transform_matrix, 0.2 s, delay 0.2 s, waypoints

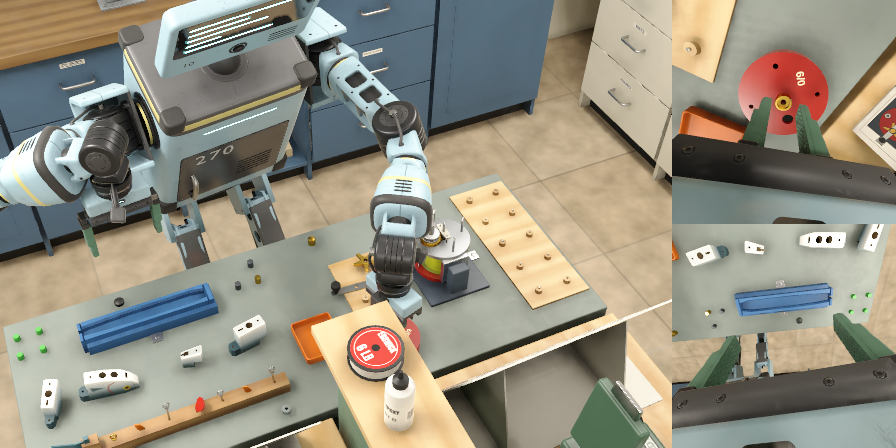R 374 -332 289, 0 -1 -100, -1 -100 1, 110. L 648 72 60, 0 0 -100, 99 14 0, 30. Base. Camera 1527 -539 1424, -61 34 -71, 50 86 -2
right matrix: 1.000 -0.008 0.000 0.374 -0.008 -1.000 -0.015 -0.332 0.000 0.015 -1.000 0.289; gripper: 0.110
left matrix: -0.135 0.991 -0.002 0.648 0.991 0.135 0.004 0.072 0.004 -0.001 -1.000 0.060; gripper: 0.030
base: 0.000 0.000 0.000

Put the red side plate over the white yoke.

right matrix: 1.000 -0.008 0.000 0.374 -0.008 -1.000 -0.014 -0.332 0.000 0.014 -1.000 0.289
left matrix: -0.119 0.993 0.000 0.647 0.993 0.119 -0.001 0.071 -0.001 0.000 -1.000 0.047
